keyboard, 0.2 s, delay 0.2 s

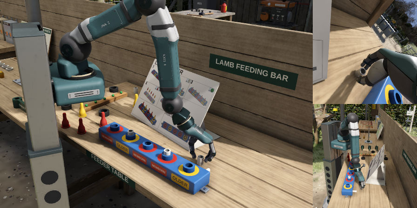R 174 665 997, 0 100 0, 94 0 -33, 31, tips 15 23 124, 24 69 125, 7 69 125. Base. Camera 698, 0 41 91, 100 -1 0

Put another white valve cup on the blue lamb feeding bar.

> x13 thumb 0 1 0 index 0 -3 0 middle 0 -3 0
